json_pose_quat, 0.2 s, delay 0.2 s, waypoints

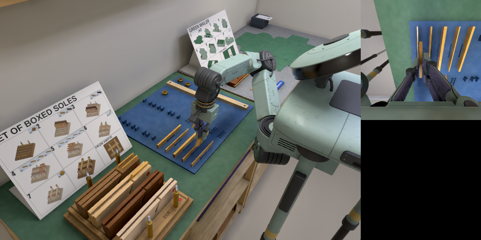R 467 94 118, 0 -1 -100, 100 1 0, 6. Base. Camera 92 779 831, 44 -63 -64, -80 -59 3
{"arm": {"position": [0.467, 0.094, 0.118], "rotation": [0.005, 0.705, 0.710, -0.006], "gripper": 0.006}, "base": [0.000, 0.000, 0.000]}

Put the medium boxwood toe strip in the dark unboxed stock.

{"arm": {"position": [0.472, 0.194, 0.143], "rotation": [0.001, 0.705, 0.709, 0.003], "gripper": 0.000}, "base": [-0.001, 0.000, 0.000]}
